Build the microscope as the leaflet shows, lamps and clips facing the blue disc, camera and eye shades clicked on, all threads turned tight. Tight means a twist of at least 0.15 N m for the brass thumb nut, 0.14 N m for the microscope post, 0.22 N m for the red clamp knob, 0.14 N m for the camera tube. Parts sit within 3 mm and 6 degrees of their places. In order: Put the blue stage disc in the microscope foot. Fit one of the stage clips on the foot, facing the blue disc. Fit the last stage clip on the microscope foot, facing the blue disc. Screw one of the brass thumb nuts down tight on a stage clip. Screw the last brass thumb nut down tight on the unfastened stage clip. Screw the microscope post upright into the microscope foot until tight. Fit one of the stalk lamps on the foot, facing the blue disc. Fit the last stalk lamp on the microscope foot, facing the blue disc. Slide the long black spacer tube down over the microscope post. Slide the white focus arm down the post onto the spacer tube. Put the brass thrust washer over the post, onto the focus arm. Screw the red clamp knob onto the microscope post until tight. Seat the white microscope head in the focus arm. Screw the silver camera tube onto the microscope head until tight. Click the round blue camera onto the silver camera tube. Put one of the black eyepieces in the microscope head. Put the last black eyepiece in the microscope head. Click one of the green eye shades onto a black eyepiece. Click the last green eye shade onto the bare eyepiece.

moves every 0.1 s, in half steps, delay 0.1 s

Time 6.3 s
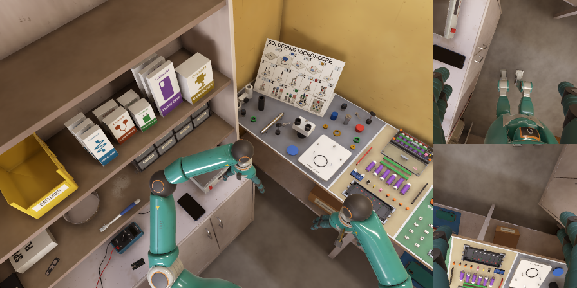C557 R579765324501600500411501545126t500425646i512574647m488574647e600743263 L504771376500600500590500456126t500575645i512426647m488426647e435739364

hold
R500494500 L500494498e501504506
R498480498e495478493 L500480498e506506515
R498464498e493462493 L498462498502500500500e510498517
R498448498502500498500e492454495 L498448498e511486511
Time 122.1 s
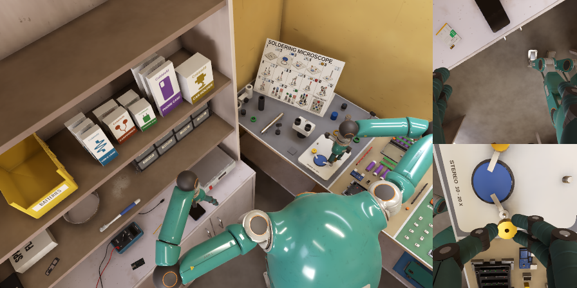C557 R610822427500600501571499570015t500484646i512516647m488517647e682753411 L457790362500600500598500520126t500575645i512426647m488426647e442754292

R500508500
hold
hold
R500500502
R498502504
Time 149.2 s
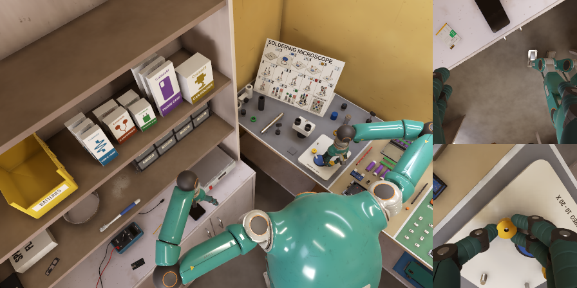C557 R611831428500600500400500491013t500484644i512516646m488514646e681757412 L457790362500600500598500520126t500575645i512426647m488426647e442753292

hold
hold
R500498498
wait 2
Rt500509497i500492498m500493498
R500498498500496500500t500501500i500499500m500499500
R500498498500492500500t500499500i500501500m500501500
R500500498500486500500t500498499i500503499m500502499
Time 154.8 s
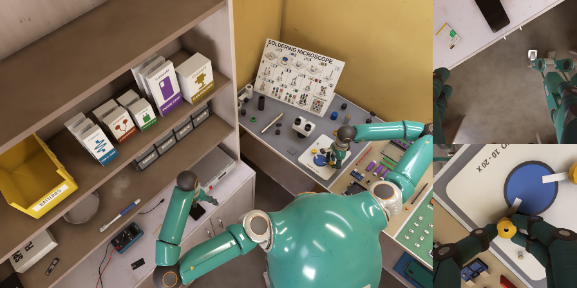C557 R610830427500600500497500600013t500484645i512515646m488514646e682758412 L457790362500600500598500520126t500575645i512426647m488426647e442753292

R498498502500618500500
R500498502498616498500
R500498502498616498500
R500498502498616500500e496492500
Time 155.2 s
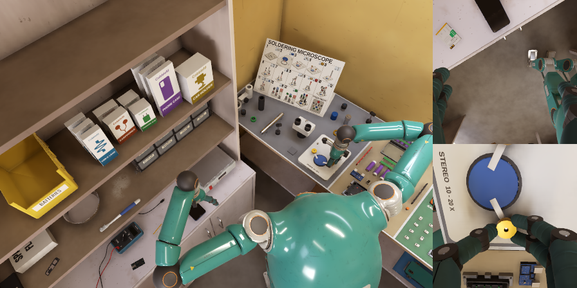C557 R610831427500600500575500566013t500484645i512515646m488514646e681758412 L457790362500600500598500520126t500575645i512426647m488426647e442753292

R500500502500618500500
R502498502498618498500
R502498502498618498500
R502500502498616498500
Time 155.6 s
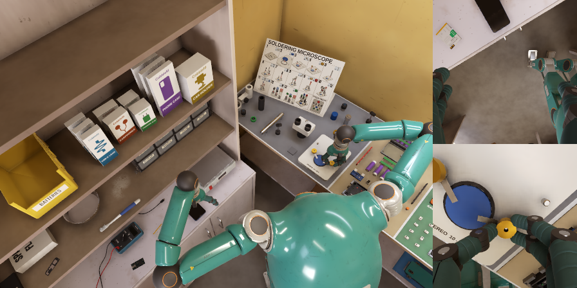C557 R610831427500600500599500486013t500484645i512515646m488514646e681757412 L457790362500600500598500520126t500575645i512426647m488426647e442753291

R504498502498616500500e502496496
R504498502498618500500
R504500500498618498500
R504500500498616498500
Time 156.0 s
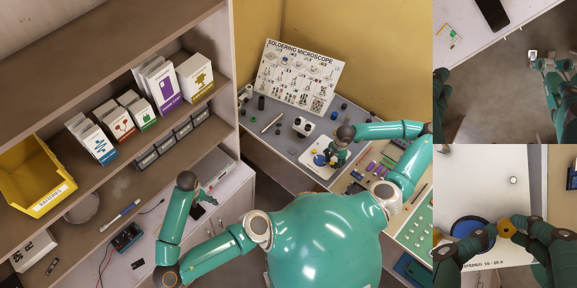C557 R610831428499600500553500415013t500484645i512515646m488514646e681757412 L457790362500600500598500520126t500575645i512426647m488426647e442753291

R504498500498618498500e498494500
R504498498498616498500
R504498498498618498500
R502500498498618500500
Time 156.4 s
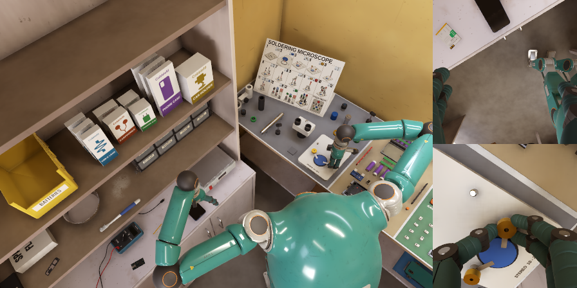C557 R610831428500600500470500405013t500484645i512515646m488514646e681757412 L457790362500600500598500520126t500575645i512426647m488426647e442753292

R502500496498616500500e502494496
R502498496498616498500
R500498496498610498500
R500500498498570500500
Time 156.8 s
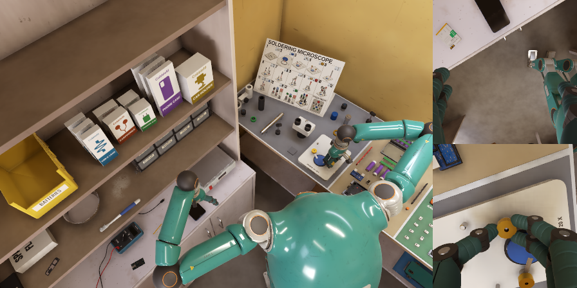C557 R610831428500600500408500462013t500484645i512515646m488514646e681756412 L457790362500600500598500520126t500575645i512426647m488426647e442753291

R500498498500526500500
hold
hold
R500500500500498500500t500521490i500484494m500484494
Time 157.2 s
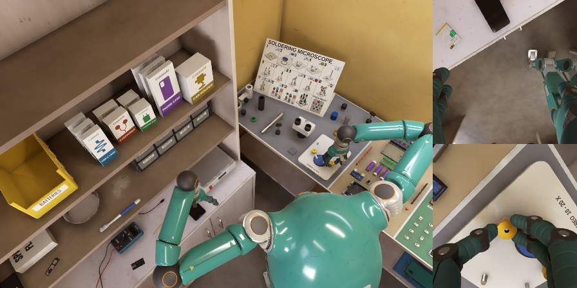C557 R611831428500600500400500491013t500484645i512514646m488515646e682757412 L457790362500600500598500520126t500575645i512426647m488426647e442753291

R500500500500496500500t500507497i500495498m500494498
R500498500500492500500t500499500i500501500m500501500
R500500500500488500500t500498500i500502500m500502500
R500500500500478500500t500497500i500503500m500503500
